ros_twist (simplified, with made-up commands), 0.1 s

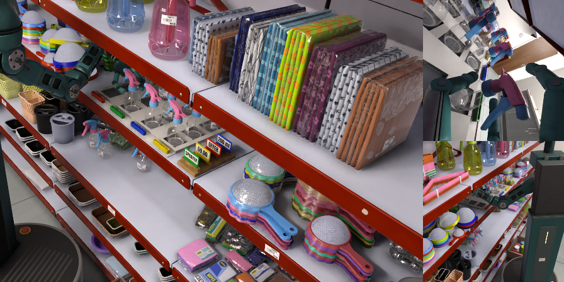R 352 360 471, 59 -77 -25, -60 -63 49, 86, tips 0 -41 152, 63 37 152, -35 20 153. Base. Camera 940 -1126 1315, -14 82 -56, 96 25 12

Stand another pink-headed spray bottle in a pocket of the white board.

twist: {linear: {x: -0.068, y: 0.035, z: 0.014}, angular: {x: 0.03, y: -0.03, z: 0.44}}
gripper: {position: 0.086}
thumb: {thumb_x: 0.000, thumb_y: 0.000, thumb_z: 0.000}
index: {index_x: 0.000, index_y: 0.000, index_z: 0.000}
middle: {middle_x: 0.000, middle_y: 0.000, middle_z: 0.000}
cmd_vel: {linear: {x: 0.000, y: 0.000}, angular: {z: 0.00}}
